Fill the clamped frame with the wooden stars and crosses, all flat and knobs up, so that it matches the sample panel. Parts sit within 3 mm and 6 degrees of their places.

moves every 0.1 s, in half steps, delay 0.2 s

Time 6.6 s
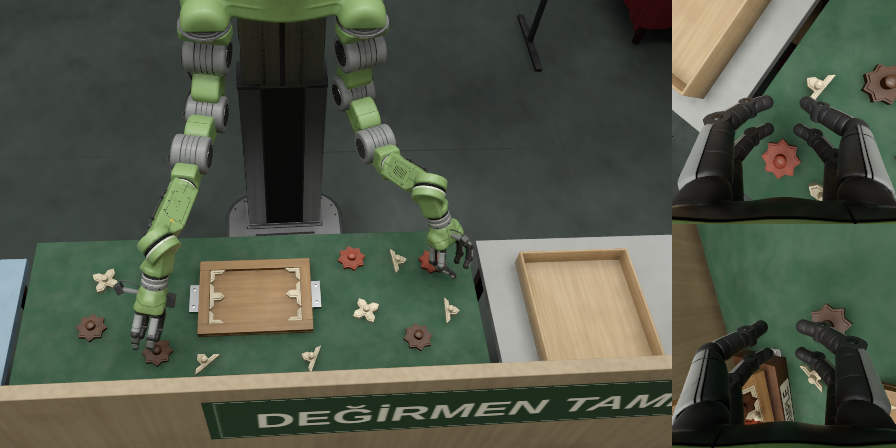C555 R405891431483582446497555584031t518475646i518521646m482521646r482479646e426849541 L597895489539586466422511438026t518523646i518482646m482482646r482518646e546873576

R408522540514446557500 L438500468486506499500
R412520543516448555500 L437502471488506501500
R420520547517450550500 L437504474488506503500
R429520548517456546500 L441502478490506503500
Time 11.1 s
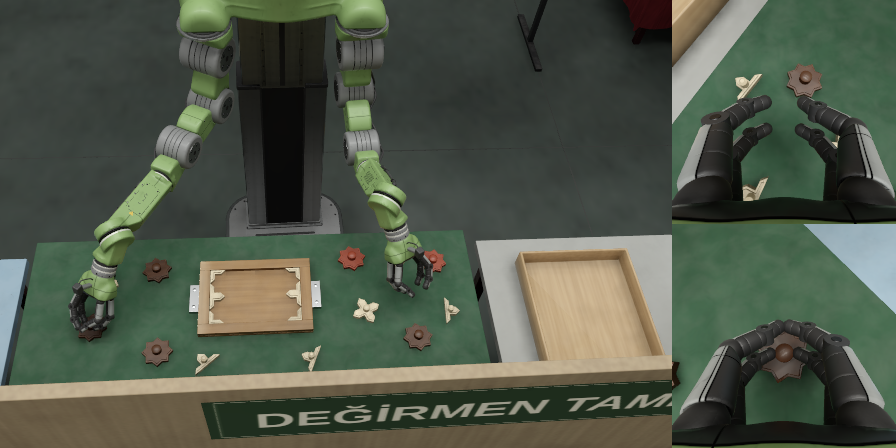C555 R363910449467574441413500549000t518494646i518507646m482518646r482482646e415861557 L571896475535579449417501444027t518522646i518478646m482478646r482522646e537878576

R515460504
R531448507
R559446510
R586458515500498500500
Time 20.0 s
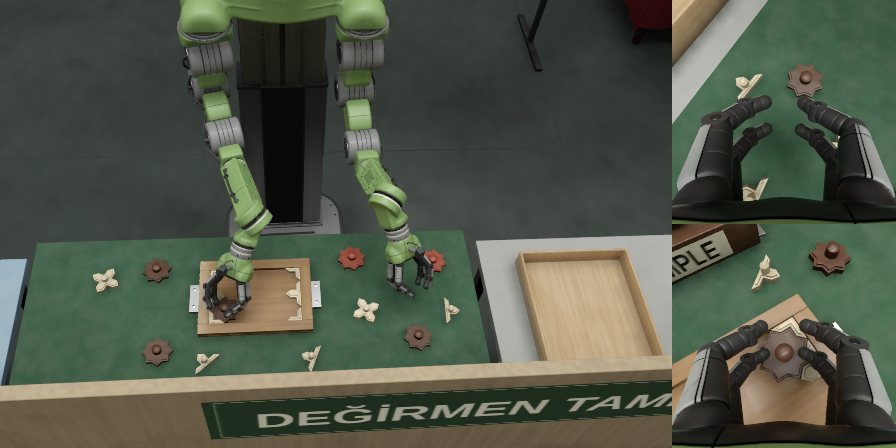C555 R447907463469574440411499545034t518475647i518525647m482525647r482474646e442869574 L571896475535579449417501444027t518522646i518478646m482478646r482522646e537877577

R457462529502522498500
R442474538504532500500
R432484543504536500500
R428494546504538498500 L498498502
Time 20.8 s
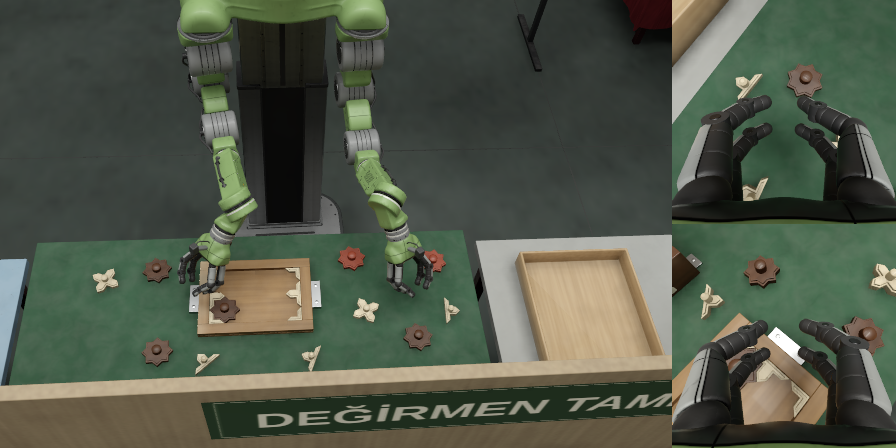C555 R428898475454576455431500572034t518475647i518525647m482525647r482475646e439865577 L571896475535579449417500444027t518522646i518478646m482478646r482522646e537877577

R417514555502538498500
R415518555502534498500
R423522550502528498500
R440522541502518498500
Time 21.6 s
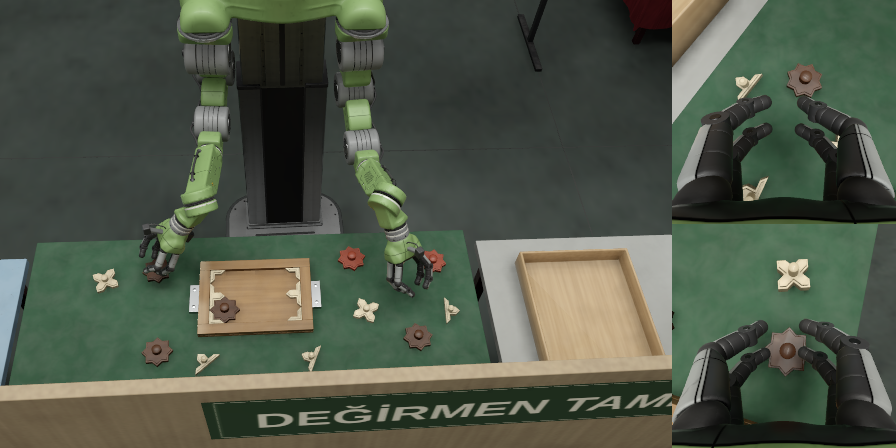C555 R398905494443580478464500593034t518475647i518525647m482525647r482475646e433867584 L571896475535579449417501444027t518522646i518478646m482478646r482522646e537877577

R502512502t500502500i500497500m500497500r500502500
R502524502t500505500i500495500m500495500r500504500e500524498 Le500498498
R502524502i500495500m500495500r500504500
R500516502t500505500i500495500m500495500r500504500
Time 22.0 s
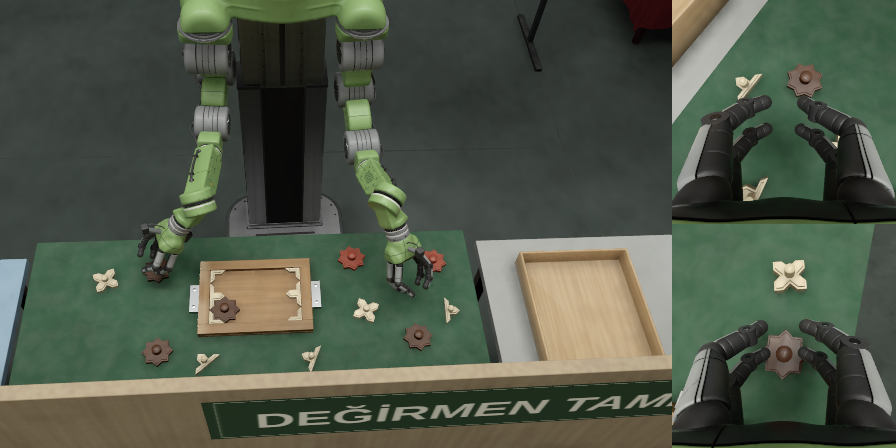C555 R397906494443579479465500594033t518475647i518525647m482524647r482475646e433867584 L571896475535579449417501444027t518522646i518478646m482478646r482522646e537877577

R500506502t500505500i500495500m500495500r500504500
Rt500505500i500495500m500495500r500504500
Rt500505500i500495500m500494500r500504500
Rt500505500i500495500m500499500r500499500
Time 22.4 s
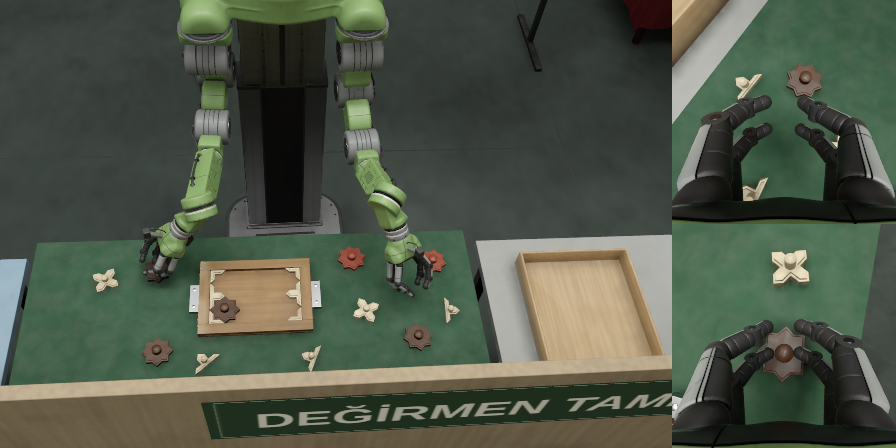C555 R397910494443579479465500594021t518482647i518518647m482519647r482480646e433871584 L571896475535579449417501444027t518522646i518478646m482478646r482522646e537877577

Rt500505500i500494500r500499500
Rt500505500i500494500
Rt500505500i500494500
Rt500505500i500494500
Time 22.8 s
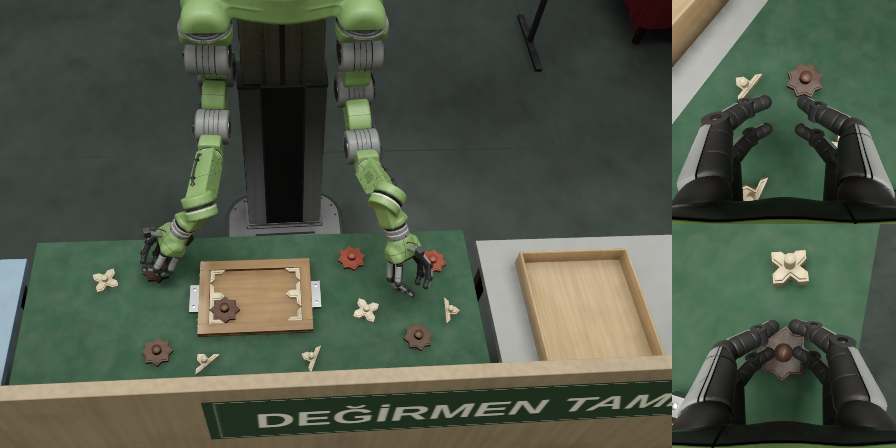C555 R398910494443579479465500594008t518488647i518512647m482517647r482480647e433871584 L571896475535579449417501444027t518522646i518478646m482478646r482522646e537877577

Rt500503500i500497500m500498500r500501500
Rt500502498i500495497m500493497r500506498
Rt500506496i500489494m500487495r500512496
R500498502t500505497i500490495m500488496
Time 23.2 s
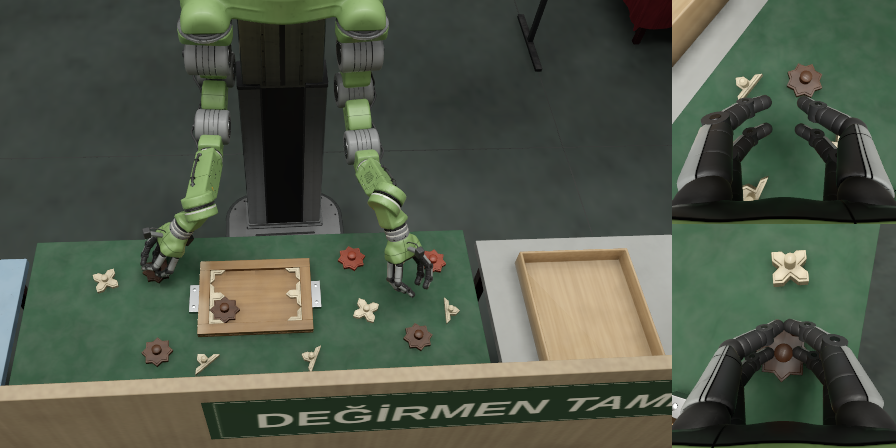C555 R398910494443579479465500594000t518493647i518507647m482517647r482480647e433871584 L571896475535579449417501444027t518522646i518478646m482478646r482522646e537877577

R500490502t500501500i500497499m500495499r500505499
R502478500t500501500
R512460499500496500500t500501499
R526446495500490500500t500502499i500497498
R549446491500478500500
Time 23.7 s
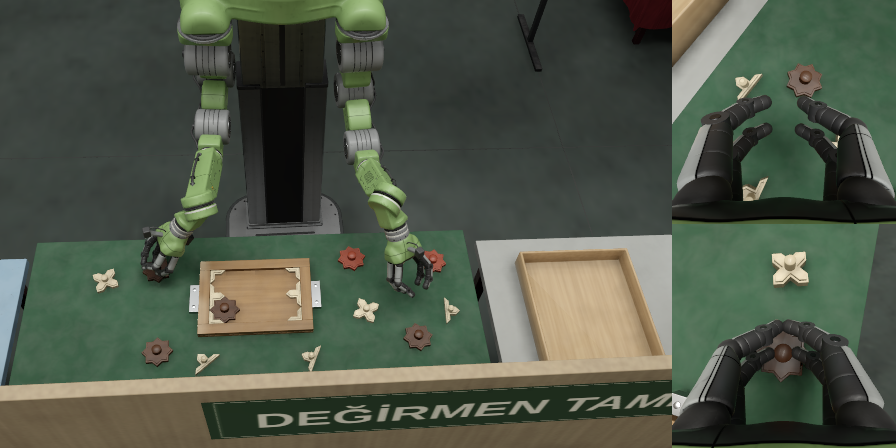C555 R398908494443579479465500594000t518493646i518506646m482516647r482481647e433870584 L571896475535579449417501444027t518522646i518478646m482478646r482522646e537877577

R573456484500468500500
R586472481500464500500
R588484479500462500500
R592494478500462500500
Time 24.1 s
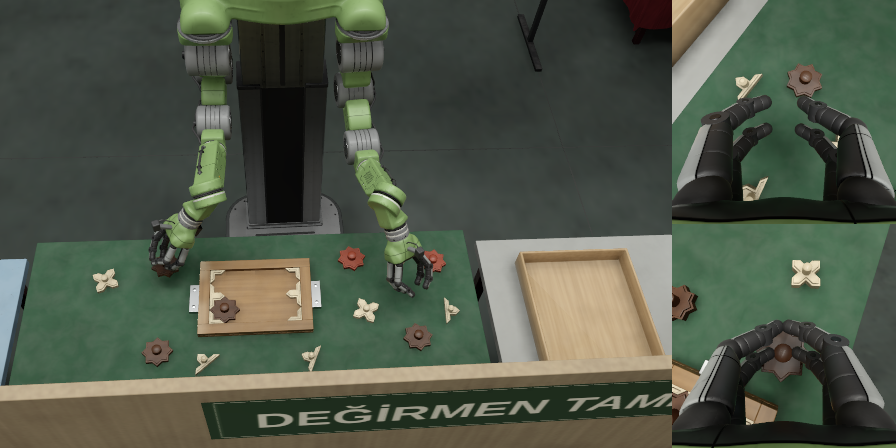C555 R408898492447579471452500588000t518493646i518506646m482516647r482481647e435867585 L571896475535579449417501444027t518522646i518478646m482478646r482522646e537877577

R594500478500462498500
R596506478500464498500
R594512480500468498500
R581514483498476498500
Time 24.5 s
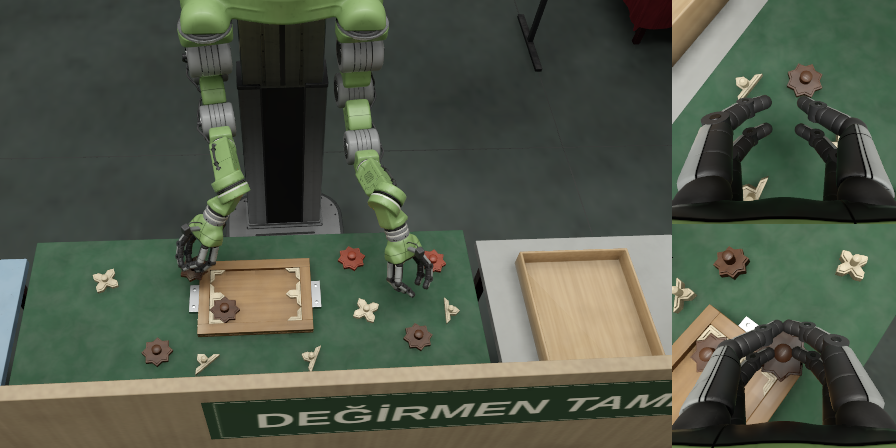C555 R427896487456579458430499572000t518493646i518506646m482516647r482481647e437867586 L571896475535579449417501444027t518522646i518478646m482478646r482522646e537877577

R559514488498486498500
R531508493
hold
hold
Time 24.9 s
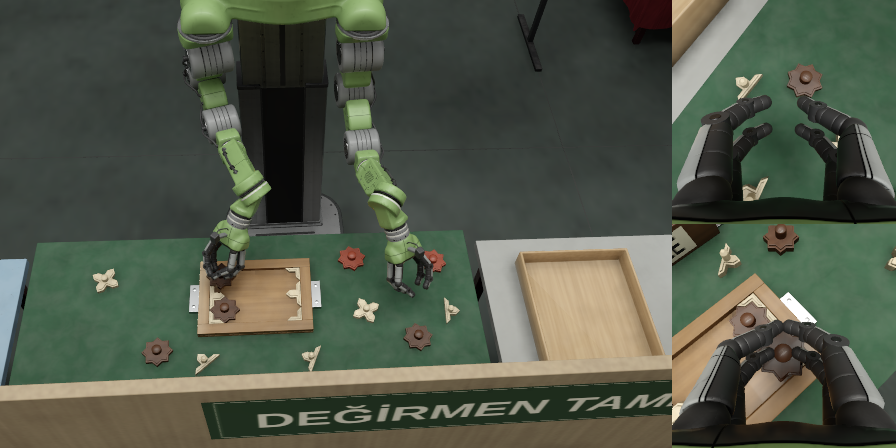C555 R444899483464579451419500559000t518493646i518506646m482516647r482481647e440868584 L571896475535579449417501444027t518522646i518478646m482478646r482522646e537877577

hold
hold
hold
hold
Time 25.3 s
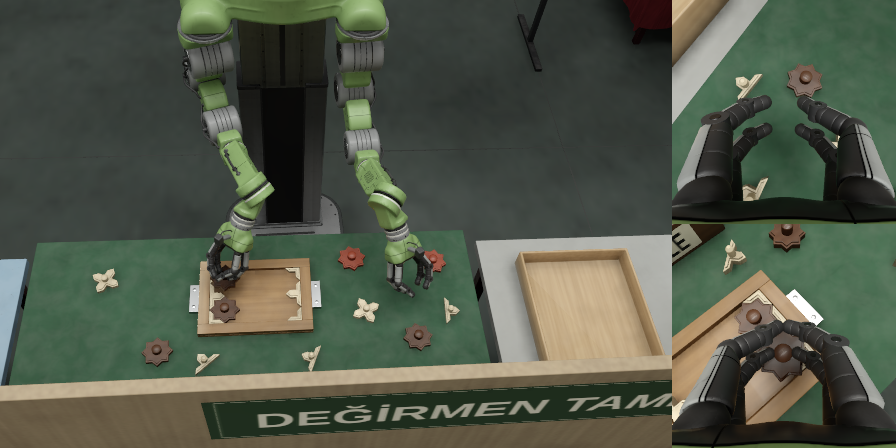C555 R446900483465579450419500558000t518493646i518506646m482516647r482481647e440868584 L571896475535579449417501444027t518522646i518478646m482478646r482522646e537877577

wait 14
R498514504500498500500
R498528504e498526502 Le500498498
R498530504
R498522502
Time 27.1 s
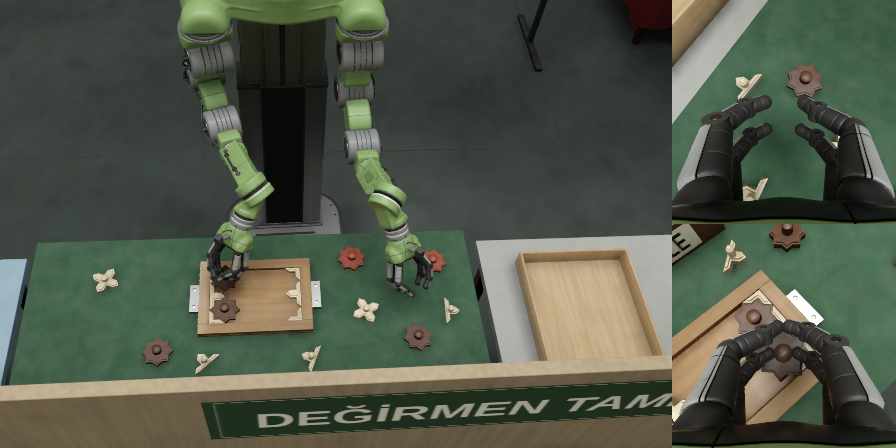C555 R446901483465579450418500558000t518493646i518506646m482516647r482481647e440869584 L571896475535579449417500444027t518522646i518478646m482478646r482522646e537877577

R498516502500498500500
R498514502
R498510502
R498508502
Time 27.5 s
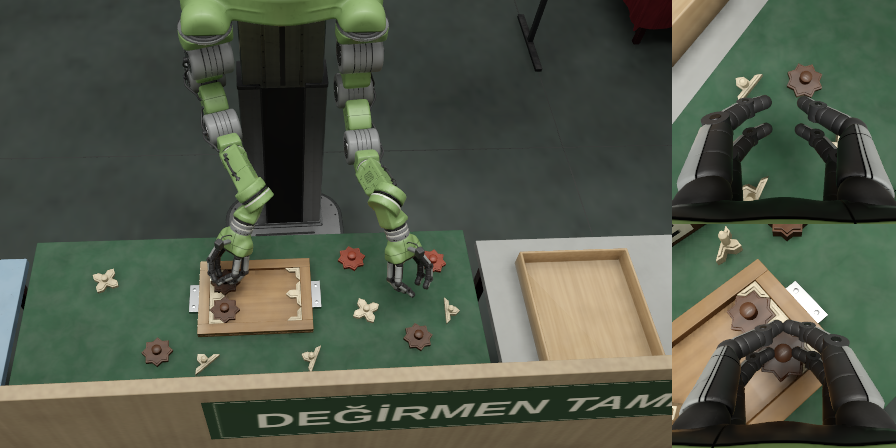C555 R445906483465579450418500557000t518493646i518506646m482516647r482481647e439873585 L571896475535579449417501444027t518522646i518478646m482478646r482522646e537877577

hold
hold
hold
hold
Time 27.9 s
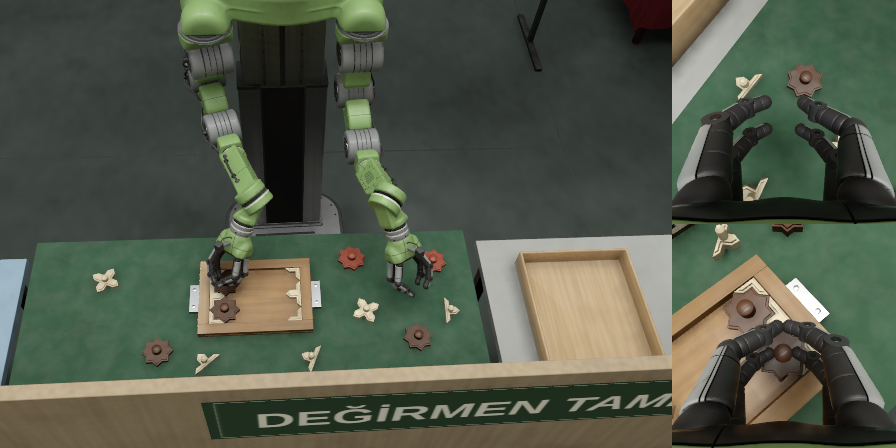C555 R445908483466579450418500557000t518493646i518506646m482516647r482481647e439873585 L571896475535579449417500444027t518522646i518478646m482478646r482522646e537877577

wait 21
Rt500499499i500499499m500496498r500504498
Rt500493500i500507500m500501499r500501499
Rt500487501i500514501m500505500r500498500
Rt500487501i500515501m500505500
Rm500505501r500498501
Rt500497500m500504500
Rm500503500r500498500
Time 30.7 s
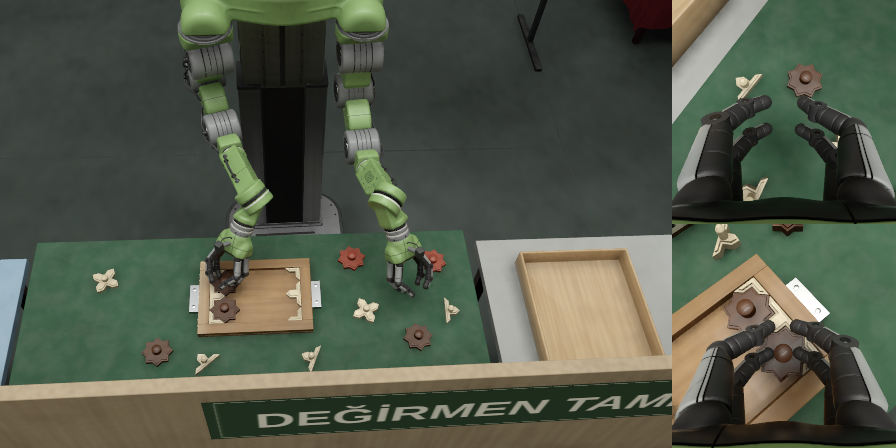C555 R445908483466579450418500557020t518481647i518517646m482519646r482479646e439873585 L571896475535579449417500444027t518522646i518478646m482478646r482522646e537877577

Rr500498500
R500490502m500500501
R498474502m500499500
R482462502r500500501
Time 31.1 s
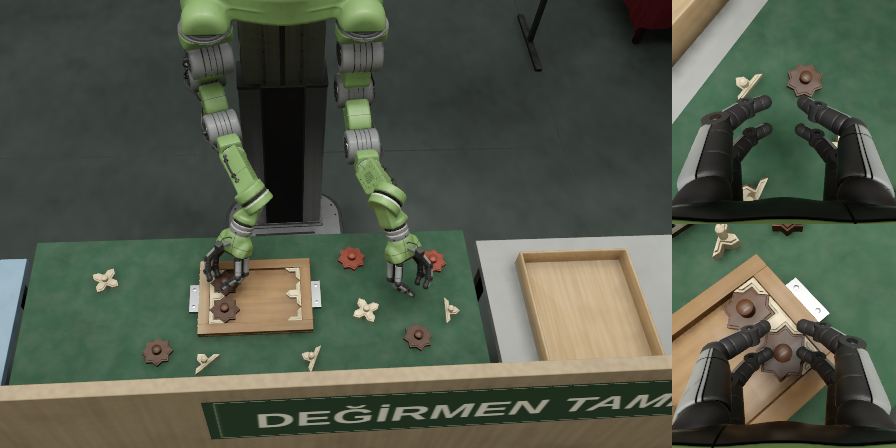C555 R445908483466579450418500557028t518478647i518522646m482523646r482478646e439873585 L571896475535579449417501444027t518522646i518478646m482478646r482522646e537877577

R458458502r500501500
R428464504498500500500
R406474506
R392484505498500502500
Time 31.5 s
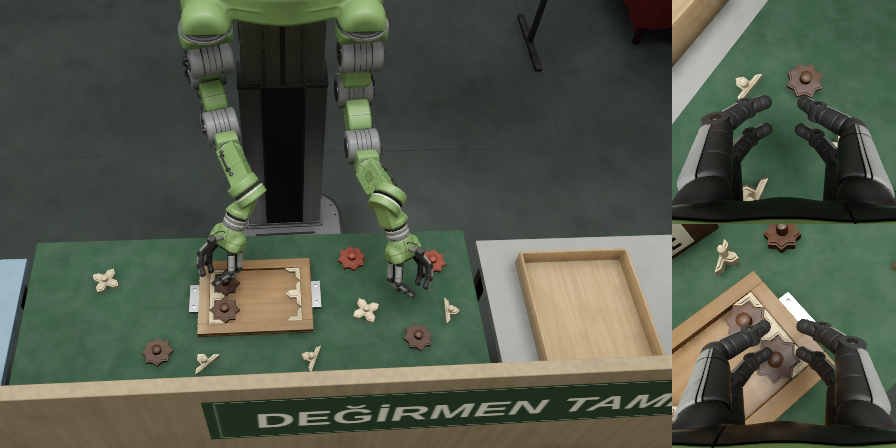C555 R440900483466579450417500556028t518478647i518522646m482522646r482478647e438871585 L571896475535579449417500444027t518522646i518478646m482478646r482522646e537877577

R390492506
R390498506
R390500506498502502500
R390504506
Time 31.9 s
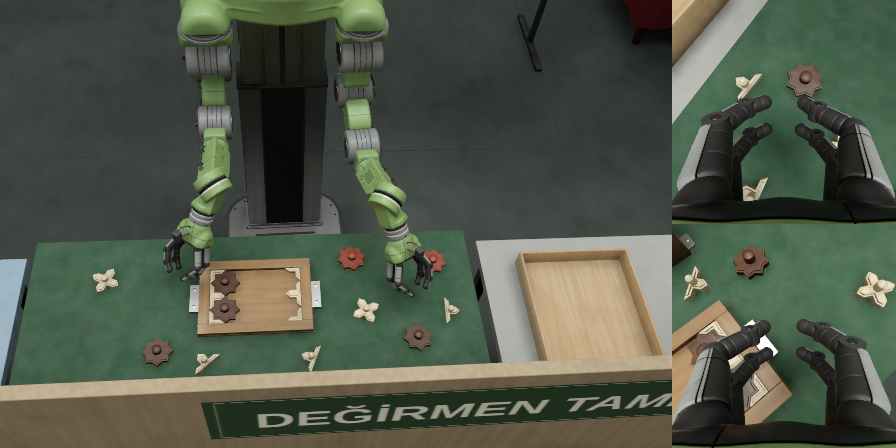C555 R418898483466579449417501556028t518478647i518522646m482522646r482478647e434872589 L571896475535579449417500444027t518522646i518478646m482478646r482522646e537877577

R392506505498500502500
R392508505498500502500
R392512507
R394516505498502502500
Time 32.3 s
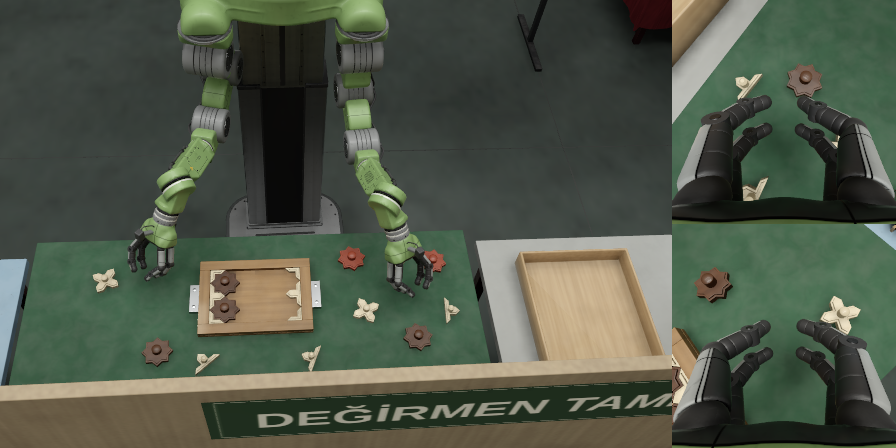C555 R395899483465578448417500556028t518478647i518522646m482522646r482478647e431873589 L571896475535579449417500444027t518522646i518478646m482478646r482522646e537877577

R396520505
R412520505498500502500
R432520505
R460512504
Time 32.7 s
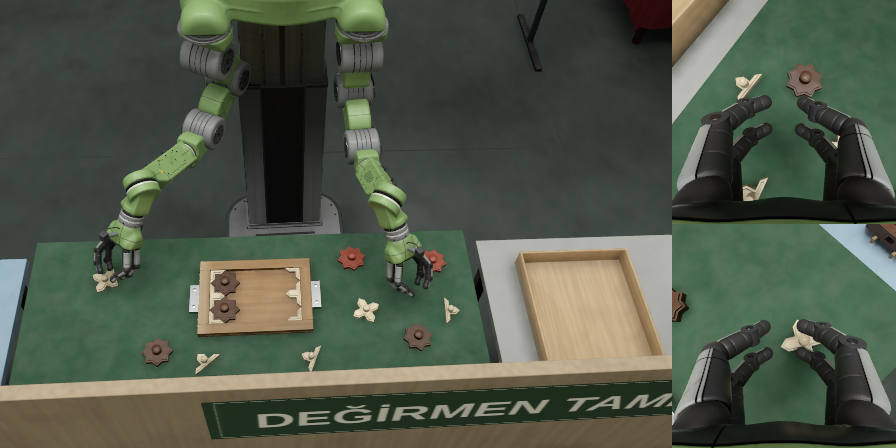C555 R373903484464578448418500557028t518478647i518522646m482522646r482478647e427874585 L571896475535579449417500444027t518522646i518478646m482478646r482522646e537877577

hold
R500500502
hold
hold
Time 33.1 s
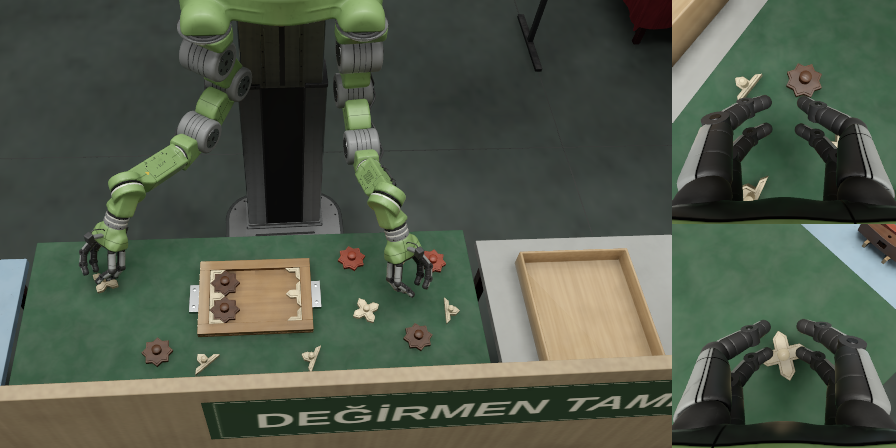C555 R365905484464577448418500557028t518478647i518522646m482522646r482478647e424875583 L571896475535579449417501444027t518522646i518478646m482478646r482522646e537877577

hold
R500512504t500504500i500496500m500497500r500504500
R502522504t500505500i500495500m500496500r500505500
R502522504t500505500m500496500r500505500
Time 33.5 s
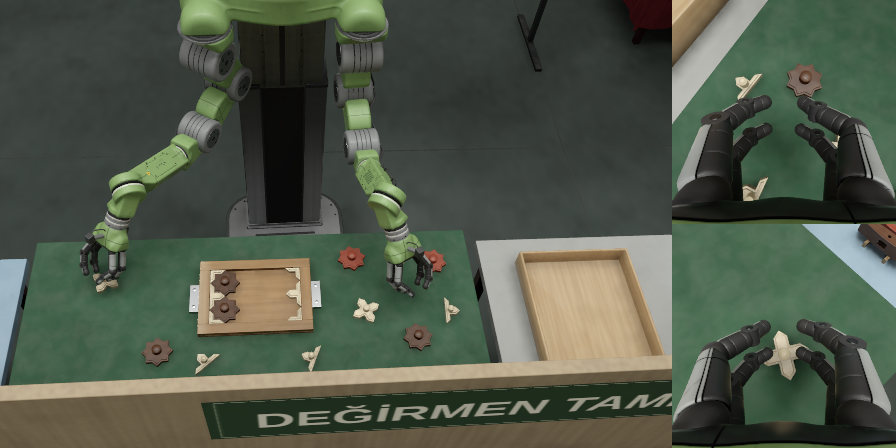C555 R366905484464577448418500557028t518478647i518522646m482522646r482478647e424875583 L571896475535579449417501444027t518522646i518478646m482478646r482522646e537877577

R500514502t500505500i500495500m500496500r500505500
R500508502t500505500i500495500m500496500r500505500
Rt500505500i500495500m500496500r500505500
Rt500505500i500495500m500498500r500502500
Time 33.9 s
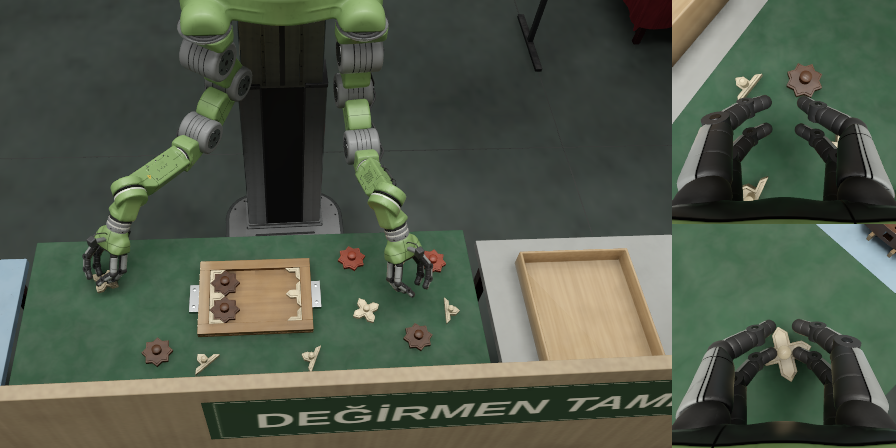C555 R366910484464577448418500557016t518485647i518516647m482517646r482484647e424876584 L571896475535579449417501444027t518522646i518478646m482478646r482522646e537877577

Rt500505500i500495500m500501500r500500499
Rt500505500i500495500m500500499
Rt500505500i500495500
Rt500504500i500495500
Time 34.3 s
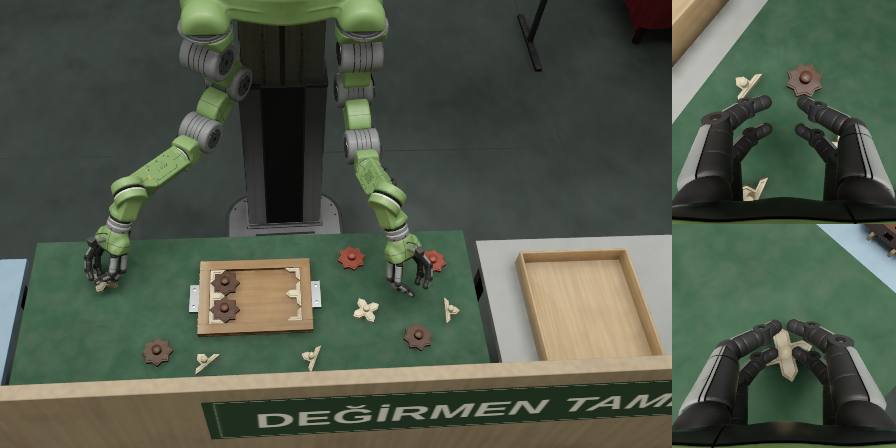C555 R366910484464577448418500557003t518491647i518510647m482517647r482485647e424876584 L571896475535579449417501444027t518522646i518478646m482478646r482522646e537877577

Rt500501499i500497499m500497499r500503499
Rt500504497i500492496m500492498r500508498
Rt500502498i500496497m500495499r500505499
R500490502
R504480500
R517462492500498500500
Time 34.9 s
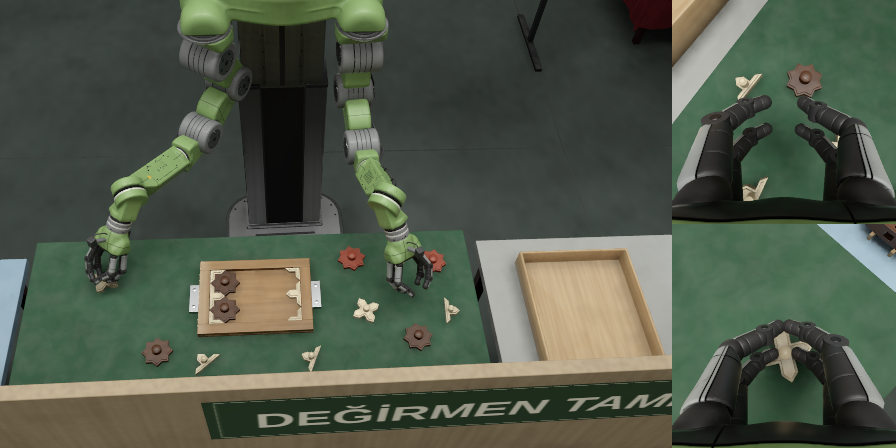C555 R366910484464577448418500557000t518494646i518506646m482516646r482486646e424876584 L571896475535579449417501444027t518522646i518478646m482478646r482522646e537877577

R539450486500496500500
R568448479500490500500
R592458478500486500500
R606468479500482500500
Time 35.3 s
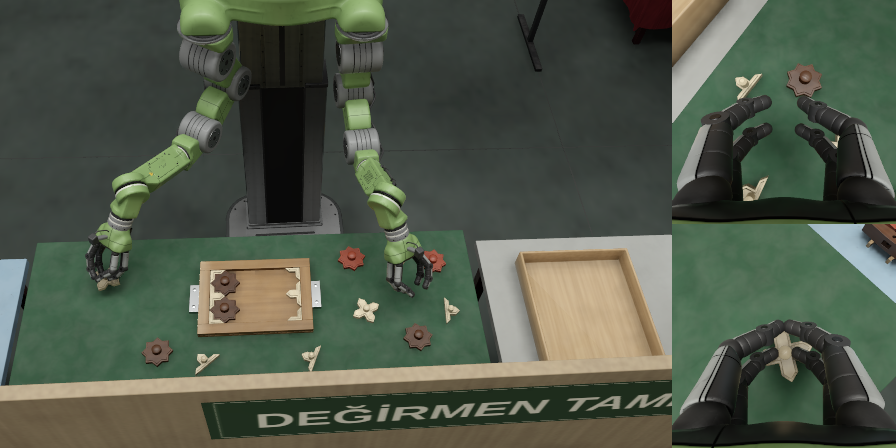C555 R370903482465577447417500556000t518494646i518507646m482516646r482486646e425874583 L571896475535579449417501444027t518522646i518478646m482478646r482522646e537877577

R609478480500482500500
R609486482500482500500
R611488484500482498500
R613494486500480498500
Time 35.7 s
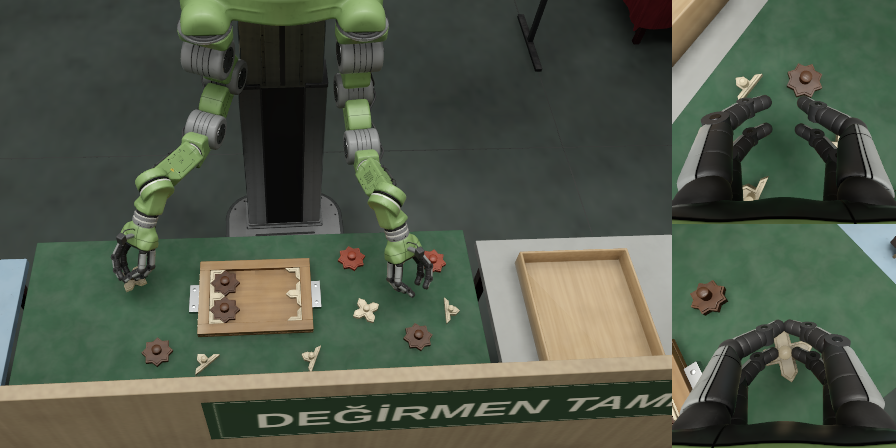C555 R390897478470577444411499546000t518494646i518507646m482516646r482486646e429873584 L571896475535579449417501444027t518522646i518478646m482478646r482522646e537877577

R611496486500480498500
R611500488500482498500
R610502490500482500500
R612506492500482500500
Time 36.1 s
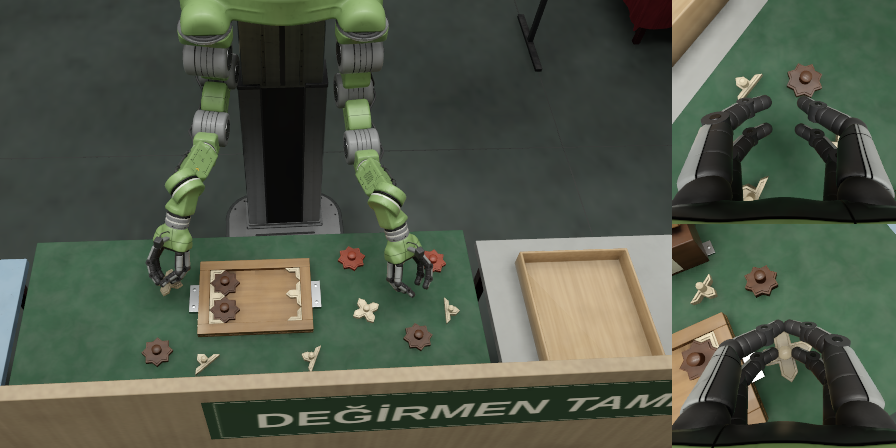C555 R414895475478577440406500534000t518494646i518507646m482516646r482486646e432873585 L571896475535579449417501444027t518522646i518478646m482478646r482522646e537877577

R612506492500484498500
R610510494500484498500
R604514497500486498500
R587514501500490498500
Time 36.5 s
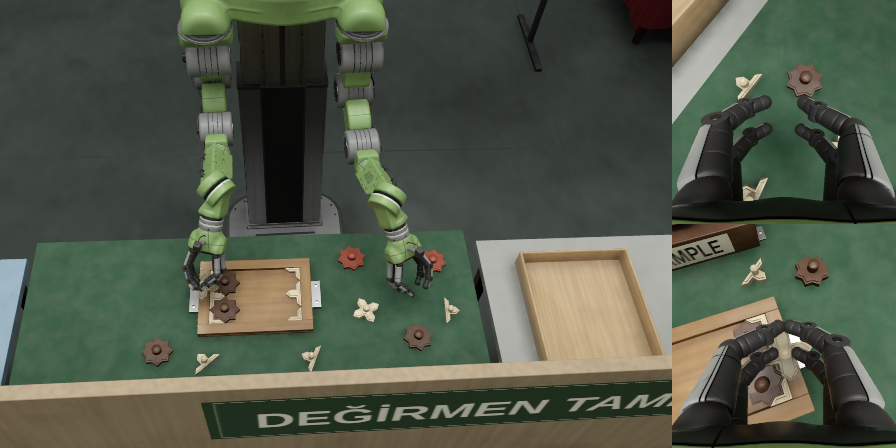C555 R437896473485577438403499523000t518494646i518507646m482516646r482486646e436874584 L571896475535579449417501444027t518522646i518478646m482478646r482522646e537877577

R565512505
R535508506
R510502503498498500500
R500498502
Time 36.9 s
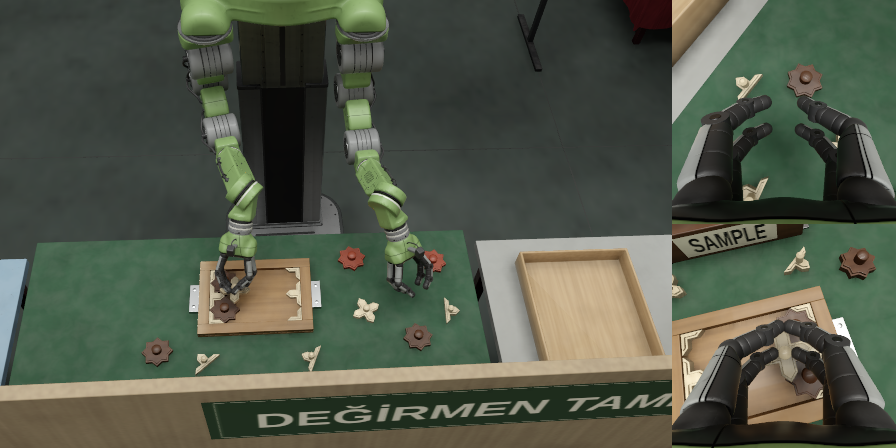C555 R456899473489577437401500516000t518494646i518507646m482516646r482486646e439874582 L571896475535579449417501444027t518522646i518478646m482478646r482522646e537877577

R498498502
R498500502
R500514502500498500500
R502526502
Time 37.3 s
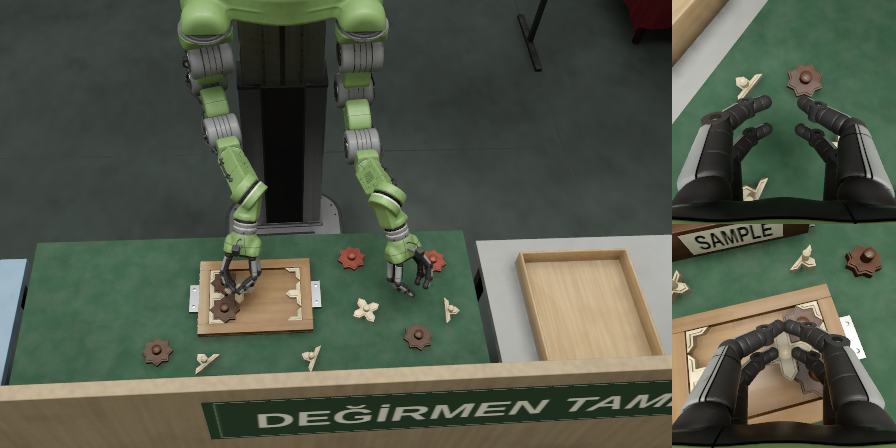C555 R458900474490577437401500515000t518494646i518507646m482516646r482486646e440875583 L571896475535579449417501444027t518522646i518478646m482478646r482522646e537877577

R500528502500498500500
R500522502
R498518502
R498514502
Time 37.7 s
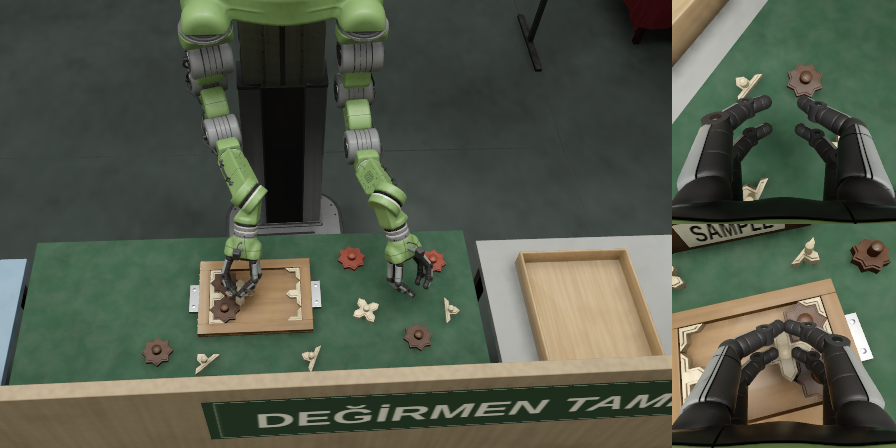C555 R458904473490577437401499514000t518494646i518507646m482516646r482486646e439876584 L571896475535579449417501444027t518522646i518478646m482478646r482522646e537877577

R498510502
R498508502
hold
hold
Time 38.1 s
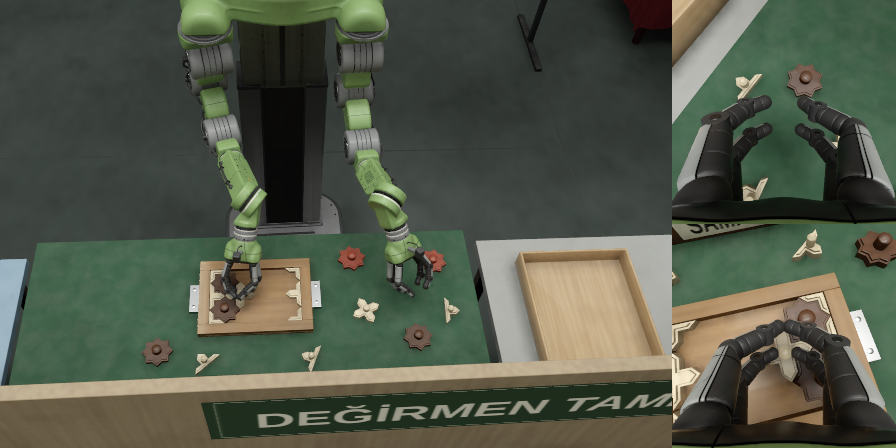C555 R458907473491577437401500514000t518494646i518507646m482516646r482486646e439877584 L571896475535579449417501444027t518522646i518478646m482478646r482522646e537877577

hold
Rt500501500i500498499m500497499r500503499
Rt500494500i500505500m500500499r500499499
Rt500487501i500511501m500504500r500495500
Rt500486500i500513501m500505500r500493500
Rr500494501
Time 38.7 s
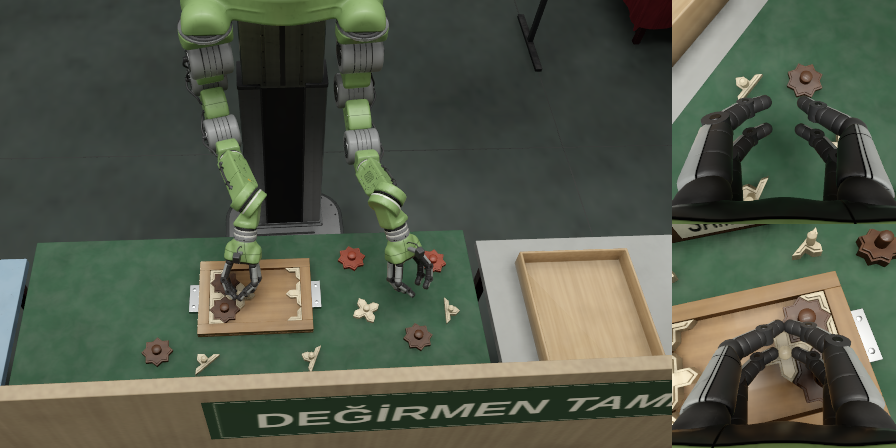C555 R458908473491577437401500514000t518493646i518508646m482516646r482485646e439878584 L571896475535579449417500444027t518522646i518478646m482478646r482522646e537877577

Rt500496500r500495501
Rr500496501
hold
R500492502
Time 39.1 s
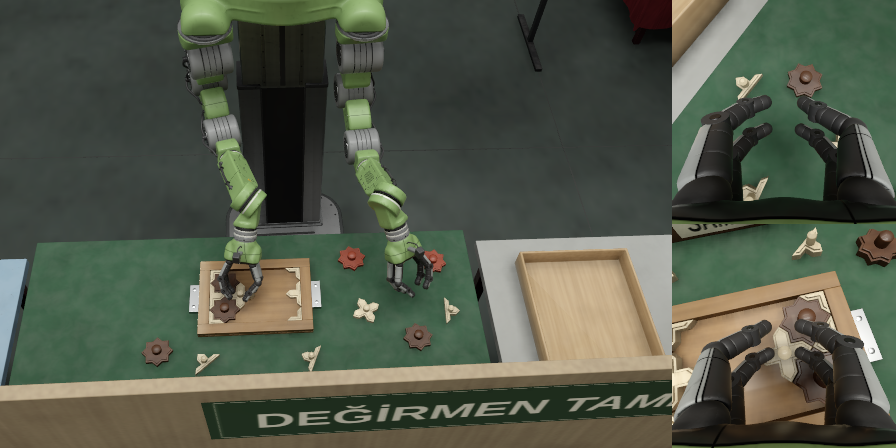C555 R458908473491577437401500514026t518479646i518520647m482521646r482479646e439878584 L571896475535579449417501444027t518522646i518478646m482478646r482522646e537877577

R500478502
R493464489r500500499
R482456464498498500500r500501500
R469462435r500502500
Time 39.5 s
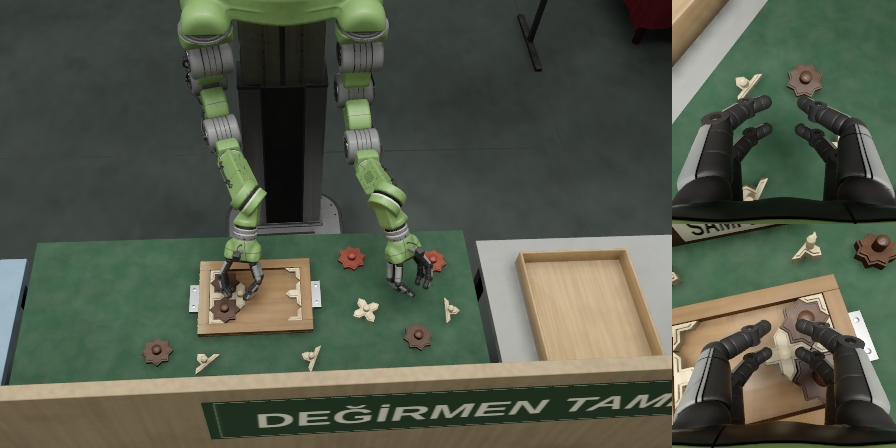C555 R458905473491577437401500514027t518479647i518521647m482521646r482477647e439877584 L571896475535579449417501444027t518522646i518478646m482478646r482522646e537877577

R460476412496496500500
R453492396494496501500
R450502393494494499500
R451508395494496499500
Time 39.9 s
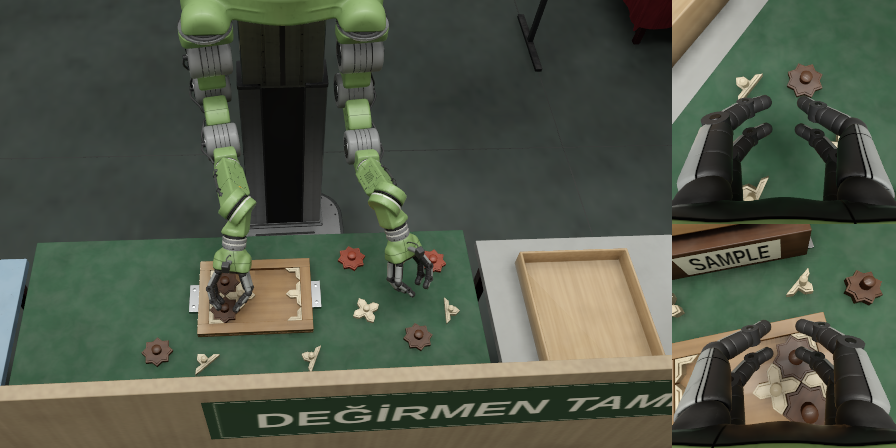C555 R452899458492576435401499512027t518479647i518521647m482521646r482479647e440873573 L571896475535579449417500444027t518522646i518478646m482478646r482522646e537877577

R453514398494496501500
R459520412494496501500
R467524431
R477518456
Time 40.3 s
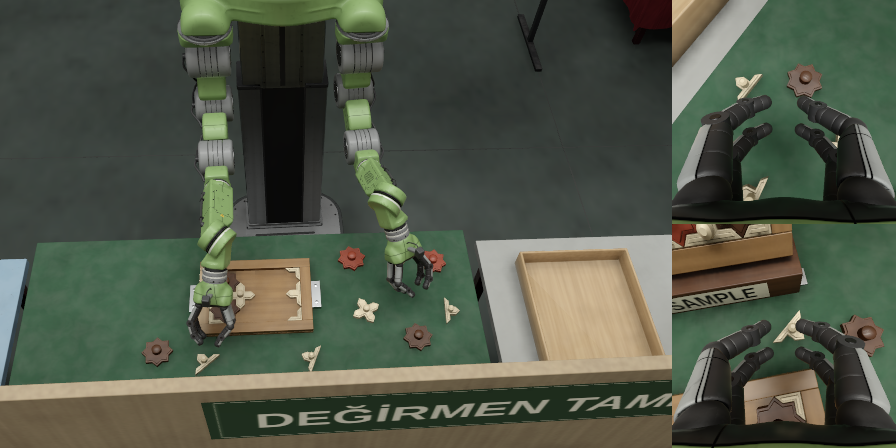C555 R442902436494574433400500509027t518479647i518521647m482521646r482479647e439869556 L571896475535579449417501444027t518522646i518478646m482478646r482522646e537877577

R490508483
hold
R500498504
hold
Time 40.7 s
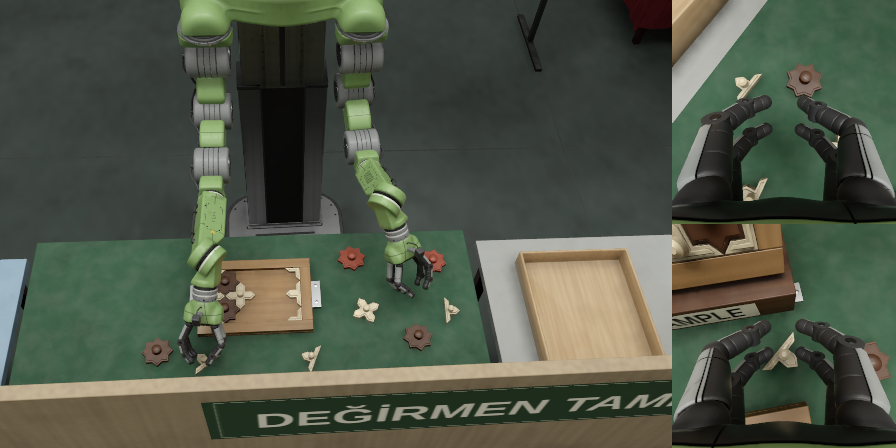C555 R439905428494573432400500508027t518479647i518521647m482521646r482479647e437867547 L571896475535579449417501444027t518522646i518478646m482478646r482522646e537877577

R500506500t500505500i500495500m500496500r500505500e500494498
R500518502
R500522502t500505500i500495500m500496500r500506500
R500520504t500505500i500495500m500496500r500506500
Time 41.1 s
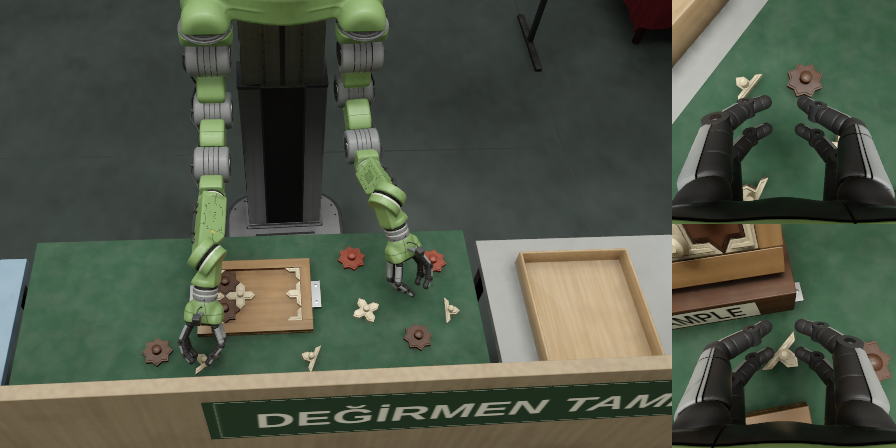C555 R439906427494573432400500508022t518481647i518519647m482520646r482481647e437867547 L571895475535579449417501444027t518522646i518478646m482478646r482522646e537877577

R500510502t500505500i500495500m500496500r500506500
Rt500505500i500495500m500496500r500506500
Rt500505500i500494500m500501500r500501499
Rt500505500i500494500r500500499
